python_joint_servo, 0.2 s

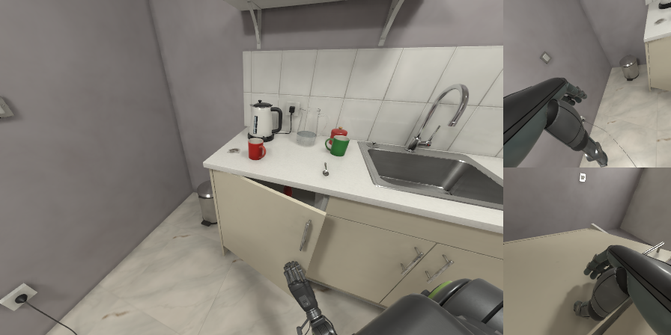R joints -12 9 55 3 61 -30, 450 -401 456, 88 -40 -26, 44 47 77, 60, tips 18 17 148, 25 95 149, 5 95 149, -15 96 145, -33 98 130. L joints 23 136 124 120 -55 37, 439 406 1202, 0 0 -100, -100 0 0, 114, tips 18 13 147, 25 -124 148, 5 -124 149, -15 -125 145, -33 -123 122. Torso joints 594. Camera 134 -36 1345, 77 -35 -53, -41 -91 0
right.servo_j([-0.213, 0.160, 0.958, 0.057, 1.069, -0.519])
right.gripper.move(0.060)
right.move_thumb(0.018, 0.017, 0.148)
right.move_index(0.025, 0.095, 0.149)
right.move_middle(0.005, 0.095, 0.149)
right.move_ring(-0.015, 0.096, 0.145)
right.move_little(-0.033, 0.098, 0.130)
left.servo_j([0.399, 2.373, 2.157, 2.092, -0.954, 0.638])
left.gripper.move(0.114)
left.move_thumb(0.018, 0.013, 0.147)
left.move_index(0.025, -0.124, 0.148)
left.move_middle(0.005, -0.124, 0.149)
left.move_ring(-0.015, -0.125, 0.145)
left.move_little(-0.033, -0.123, 0.122)
torso.move(0.594)

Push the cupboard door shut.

right.servo_j([-0.137, 0.188, 0.887, 0.222, 1.050, -0.620])
right.gripper.move(0.061)
right.move_thumb(0.017, 0.016, 0.148)
right.move_little(-0.032, 0.097, 0.130)
